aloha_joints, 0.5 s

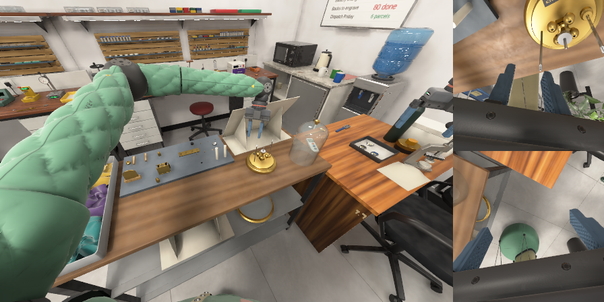R joints 98 85 -82 108 -85 105 -132, 618 -624 322, 1 0 -100, -40 -91 0, 110. L joints 99 14 -103 85 -61 93 -126, 744 -90 183, -39 9 -92, -22 -98 0, 38. Torso joints 685. Base. Head 4 41. Camera 147 -2 602, 75 5 -66, 7 -100 -1
[1.734, 0.251, -1.806, 1.478, -1.065, 1.624, -2.192, 0.34, 1.712, 1.488, -1.423, 1.891, -1.477, 1.828, -2.310, 1.00, 0.685, 0.000, 0.000, 0.000, 0.068, 0.715]

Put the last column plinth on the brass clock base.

[1.747, 0.518, -1.848, 1.730, -1.042, 1.468, -1.871, 0.34, 1.711, 1.488, -1.424, 1.888, -1.477, 1.828, -2.313, 1.00, 0.685, 0.000, 0.000, 0.000, 0.068, 0.715]
